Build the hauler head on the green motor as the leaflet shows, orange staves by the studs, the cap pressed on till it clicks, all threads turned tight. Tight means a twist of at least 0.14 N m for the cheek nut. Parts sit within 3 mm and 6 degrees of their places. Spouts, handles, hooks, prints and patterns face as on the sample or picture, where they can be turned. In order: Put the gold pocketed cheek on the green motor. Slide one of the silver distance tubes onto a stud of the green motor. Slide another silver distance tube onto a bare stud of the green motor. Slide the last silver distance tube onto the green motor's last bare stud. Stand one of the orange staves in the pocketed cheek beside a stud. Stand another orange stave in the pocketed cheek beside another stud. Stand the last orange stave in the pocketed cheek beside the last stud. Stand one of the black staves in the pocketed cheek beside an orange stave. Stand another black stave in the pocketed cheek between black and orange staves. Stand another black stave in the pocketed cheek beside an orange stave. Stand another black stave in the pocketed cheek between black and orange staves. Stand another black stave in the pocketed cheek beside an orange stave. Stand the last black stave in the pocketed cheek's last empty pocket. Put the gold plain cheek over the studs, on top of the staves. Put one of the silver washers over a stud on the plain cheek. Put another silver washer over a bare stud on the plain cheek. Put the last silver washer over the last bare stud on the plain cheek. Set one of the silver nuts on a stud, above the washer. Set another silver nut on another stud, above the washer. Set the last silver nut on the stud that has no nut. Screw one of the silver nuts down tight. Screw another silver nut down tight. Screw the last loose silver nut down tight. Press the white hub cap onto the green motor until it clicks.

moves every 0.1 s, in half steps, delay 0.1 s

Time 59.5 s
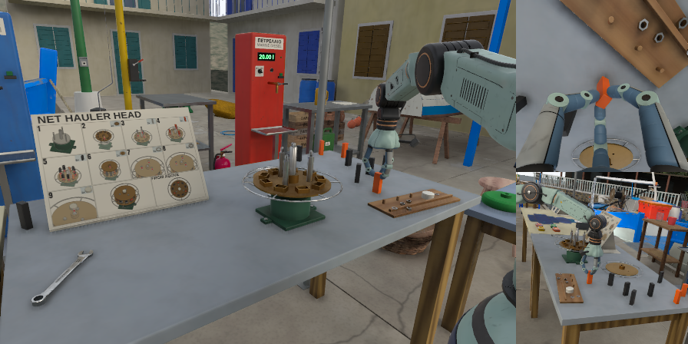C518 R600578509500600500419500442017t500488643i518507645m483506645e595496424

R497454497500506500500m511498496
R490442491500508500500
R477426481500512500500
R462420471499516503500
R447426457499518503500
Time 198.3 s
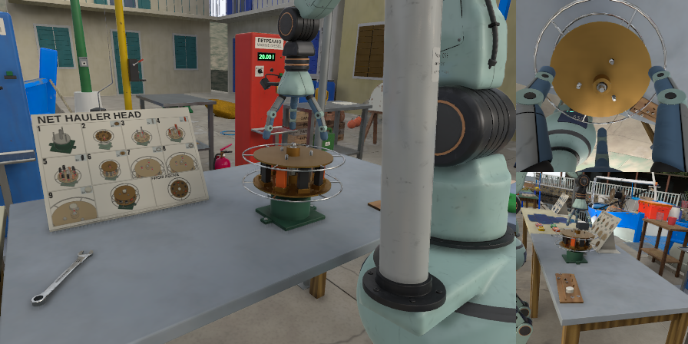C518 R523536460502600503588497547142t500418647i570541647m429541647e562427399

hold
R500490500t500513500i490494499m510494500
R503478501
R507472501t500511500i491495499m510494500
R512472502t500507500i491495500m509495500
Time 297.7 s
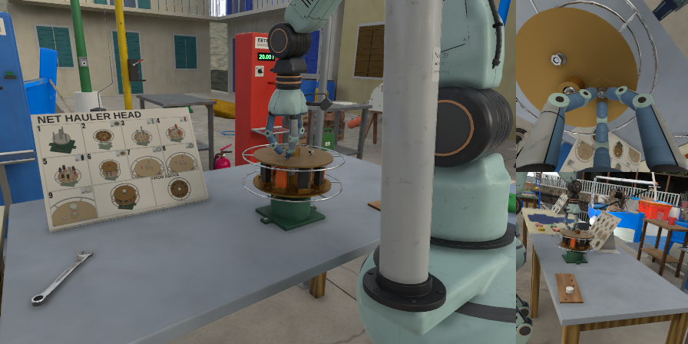C518 R518546450503600506437507422016t500484647i514508647m486508646e560427398

R500504500496414495500t500505500i496498500m504498500
R500506500498434496500
R500508500499454498500t500505500i496498500m504498500
R500506500499476498500t500506497i493496496m507496496
Ri493496496m507496496
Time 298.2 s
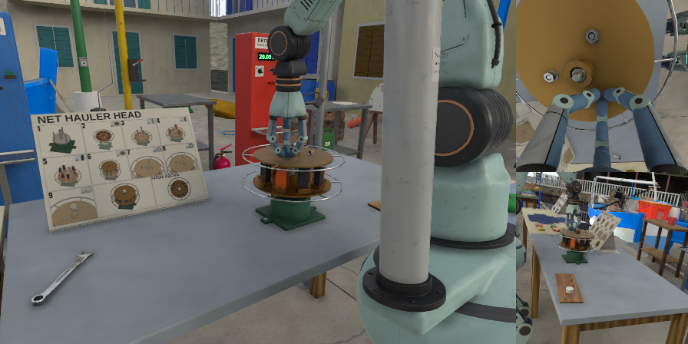C518 R518547450503600506496506400008t500488647i510506647m489506647e560427398

hold
hold
R500504500501524502500
R500504500502550504500t500503499i494497497m505497498
R500504500502574504500i493497497m506497497
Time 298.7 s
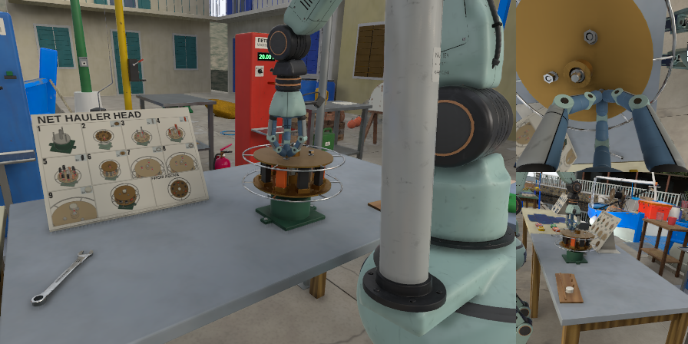C518 R518547449503600506486507401001t500492644i508504645m492504644e560427398

R501504502502592506500t500504498i492496496m507496496
R501504502504604505500t500505498i491496495m508496495
R501504502504604505500t500505497i490495494m509495494
R501504502502602506500t500506497i490494494m510495494
R501504502503604507500i489493493m511494493
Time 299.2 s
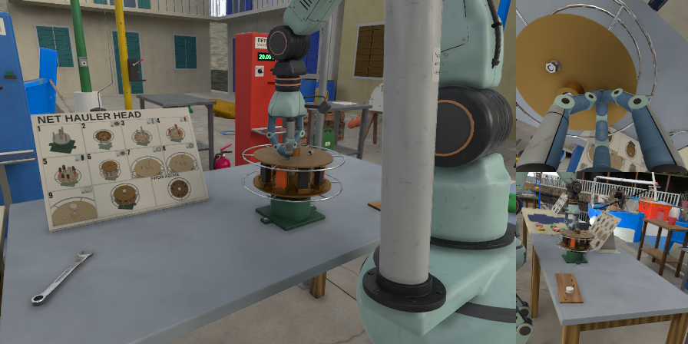C518 R518547449503600506415506448000t500493644i507504645m492504644e560427398

R500504500505604507500t500507496i488493492m512493492
R500504500504604505500t500508496i487492492m513493492
R500504500502604506500t500509495i486492491m514492491
R500504500503604507500i485491490m515492490
R502504499505606507500
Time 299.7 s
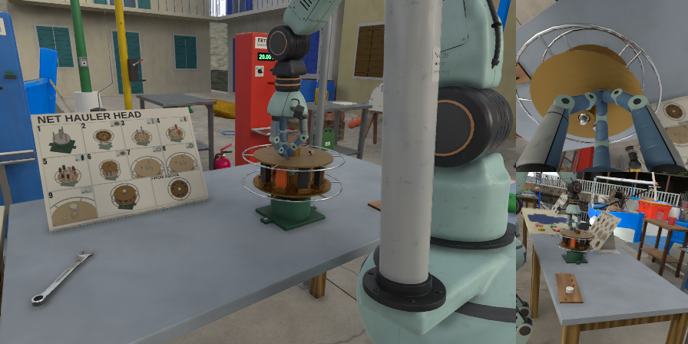C518 R518547450503600506408500540000t500493644i507504645m492504645e560427398

R502504499504606505500
R500504500502604506500i486491490m514492490
R500504500503604507500
R500504500503604507500
R500504500504604505500
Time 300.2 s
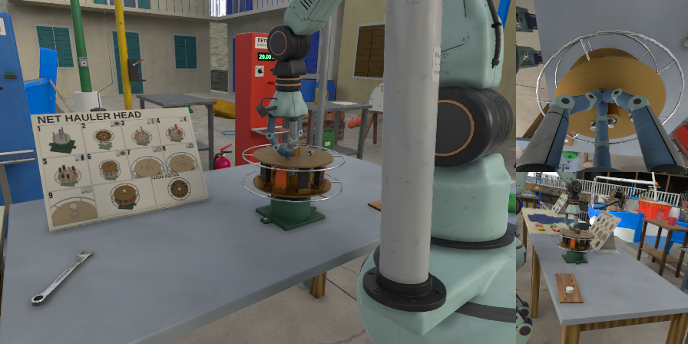C518 R518547450503600506482494598000t500493644i507504645m493504645e560427398

R499504498504602505500
R499506498505604507500
R500506500503604507500
R500504500503604507500
R499504498504604505500
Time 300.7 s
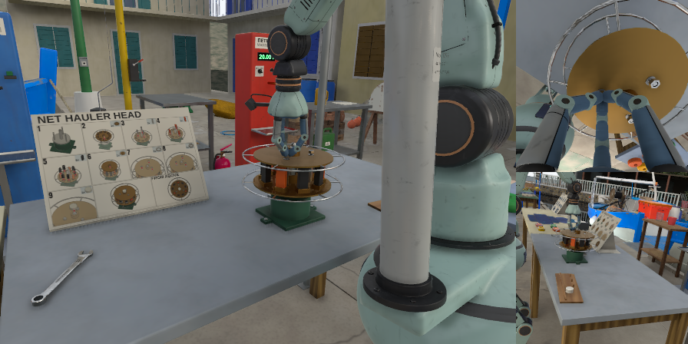C518 R518547450503600506571494570000t500493644i507505645m493504645e560427398

R499506498504604505500
R499506498503604507500
R500506500503604507500
R498504501504594505500t500509495i485491489m515491490
R497504499503582503500
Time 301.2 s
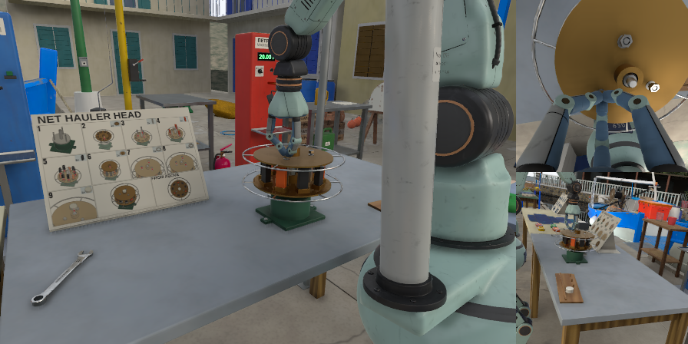C518 R518547450503600506599498483000t500493644i507504645m493504644e560427398

R498504501502560504500t500505497i489494493m510494494
R498504501501536502500t500497500i499499498m501500499
R498498501500504500500t500492502i506503501m494503502
R498494501499474498500t500491503i507504502m493504503
R500494500499446498500
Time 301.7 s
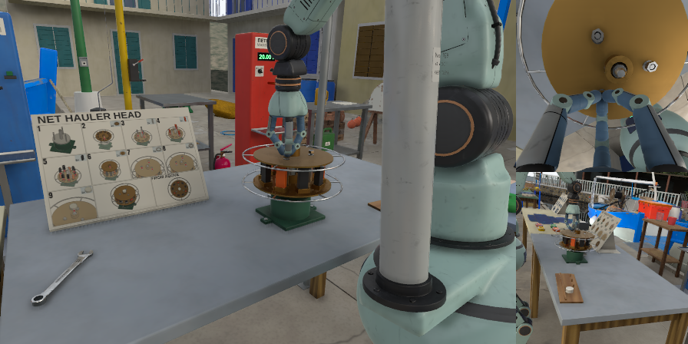C518 R518547450503600506589500454006t500488645i509505645m491505645e560427398

R500496500498426496500m497502501
R500498500498412494500
R500500500495402493500
R500500500495398493500
R500500500496398495500
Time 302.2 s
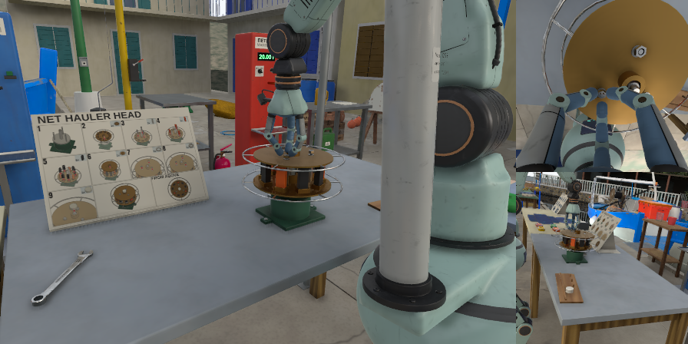C518 R518546450503600506595495531016t500484647i514508646m486508647e560427398

R500500500496398495500
R500502500498398494500
R500502500498398494500
R500500500495398493500
R500498500495398493500
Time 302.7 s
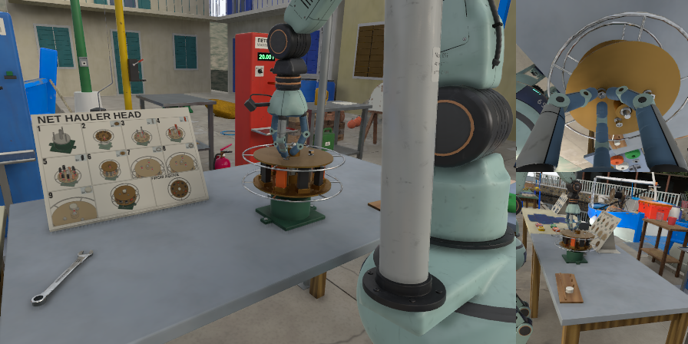C518 R518546449503600507527493596016t500484647i514508647m486508647e560427398

R500500500496398495500
R500500500498396494500
R500500500498398494500
R500500500495396493500
R500500500495398493500
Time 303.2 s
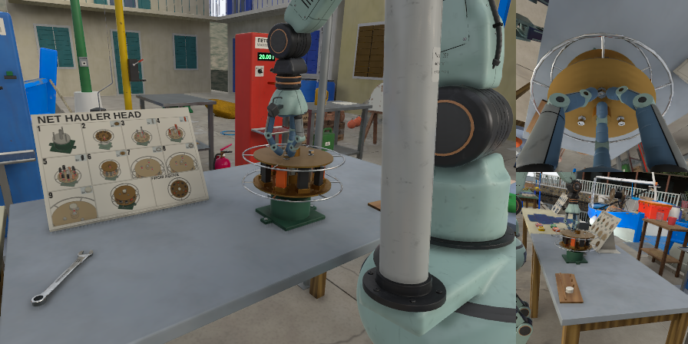C518 R518546449503600506435497576016t500484647i514508647m486508647e560427398

R500500500498398494500
R500500500498398494500
R500500500497396493500
R500500500497396493500
R500500500495398493500
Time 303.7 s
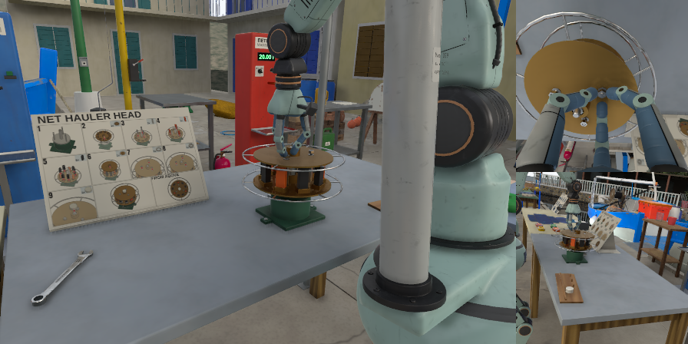C518 R518546450503600507401504488016t500484647i514508647m486508647e560427398

R500500500496398495500
R500502500496398495500
R500502500498400494500
R500502500498404494500
R500502500498414494500t500505500i496498500m504497500
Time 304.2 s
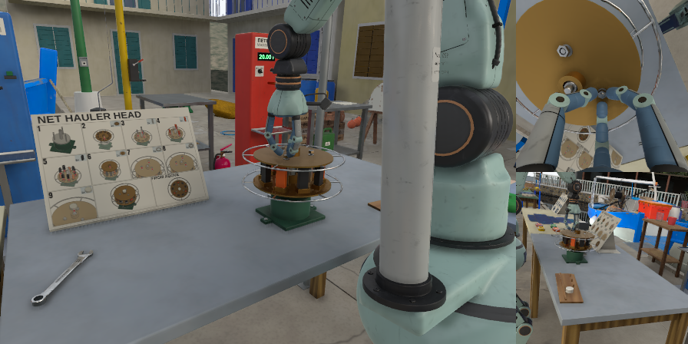C518 R518546450503600506453507412016t500484647i514508647m486508647e560427398

R500506500498436496500
R500508500499458498500i496498500m504498500
R500506500499478498500t500507497i492495496m508496496
hold
Rt500505497
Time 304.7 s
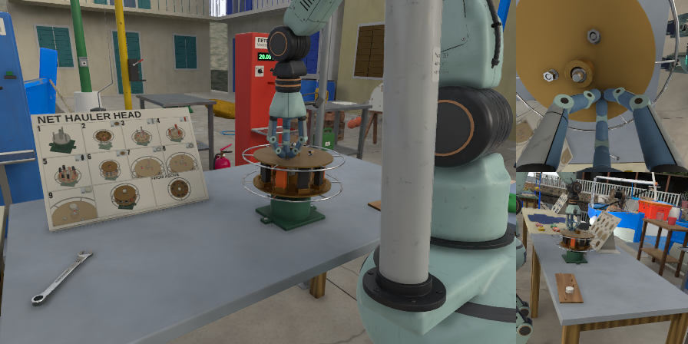C518 R518547450503600506496507400006t500490646i510506646m490505646e560427398

hold
R500504500500504500500t500502499i495498498m505497498
R500504500501522502500t500503499i494497497m506497497
R501504502502546504500i493497497m507496497
R501504502502572504500t500504498i492496496m508496496
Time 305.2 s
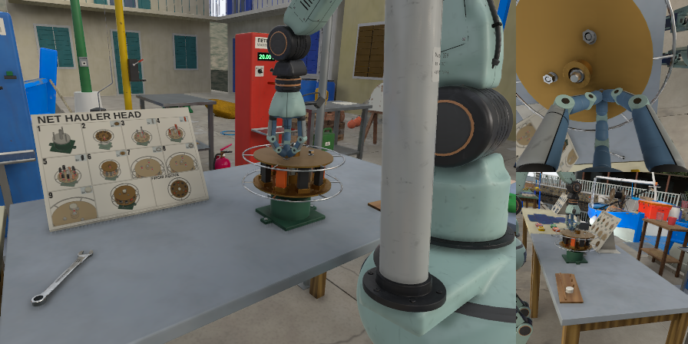C518 R518547449503600506485507401000t500493645i508504645m493504645e560427398

R501504502502594506500t500505497i491496495m509495495
R501506502504602505500t500506497i490495494m510495494
R500506500504604505500t500507496i489494493m511494493
R500504500502604506500t500506497i490495494m510494494
R501504502503604507500m510495494
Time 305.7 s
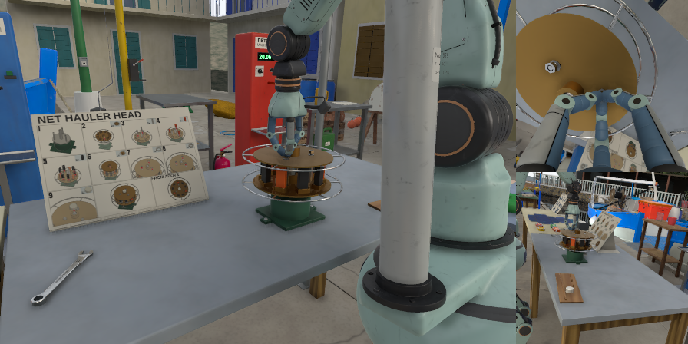C518 R518547449503600506415506448000t500493644i507504645m493504645e560427398

R502504499505604507500
R502504499504604505500
R500504500502604506500t500505497
R500504500502604506500
R500506500503606507500i491495495m509495495
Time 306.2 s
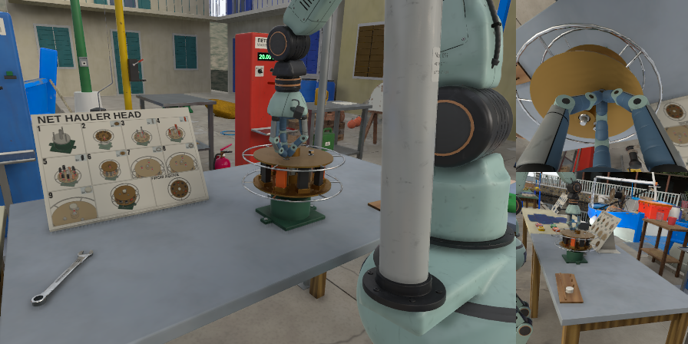C518 R518547450503600506409500541000t500493644i507504645m493504645e560427398

R502504499503604507500m510495494
R502504499502602506500t500507497i489494494m511494493
R500506500504602505500i489494493
R500506500504604505500
R500506500503604507500t500506497i490494493
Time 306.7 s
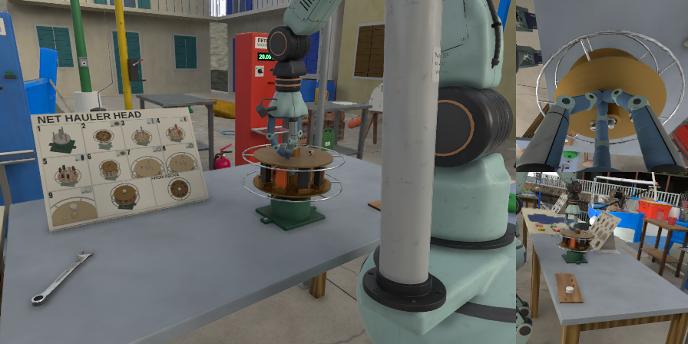C518 R518547450503600506482494598000t500494644i507505645m493504645e560427398

R500506500503602507500t500505498i491494494m510494494
R500506500504602505500t500504498
R500506500504604505500i492495495m509495495
R500506500505606507500t500503498m508495495
R500506500503602507500i493495495
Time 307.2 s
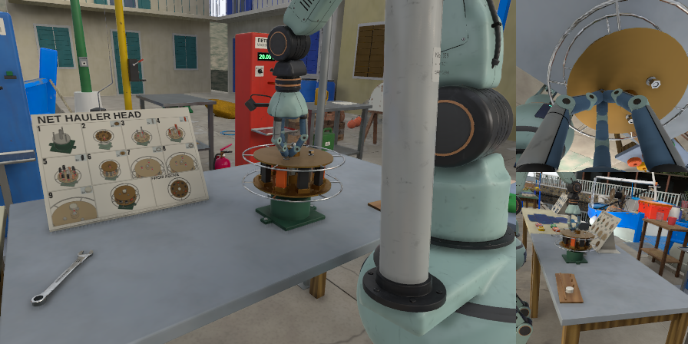C518 R518547450503600506570493571000t500494644i507504645m493504645e560427398

R500506500502604506500i493496496
R500506500504604505500t500504498i492495495m509495495
R497506499504602505500t500506498i490494494m510494494
R498506501502594506500t500506497i489494493m511494493
R500506500502584506500
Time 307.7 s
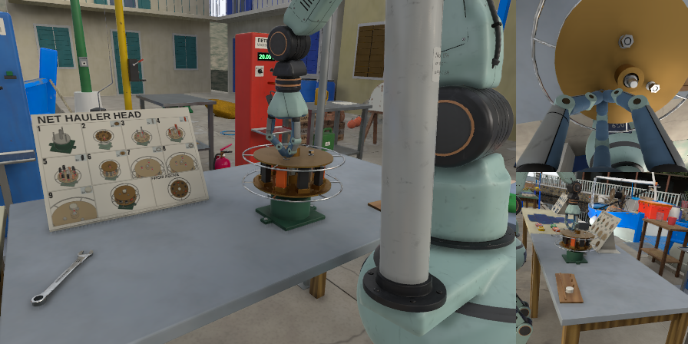C518 R518547449503600506599498484000t500494644i507504645m493504645e560427398

R500506500503560503500t500502498i493496495m507496495
R500504500503536501500t500496501i501500500m499500500
R498498501500504500500t500491502i506504501m494504501
R498494501499474498500t500491503i507504502m493504502
R500494500498446496500t500493502
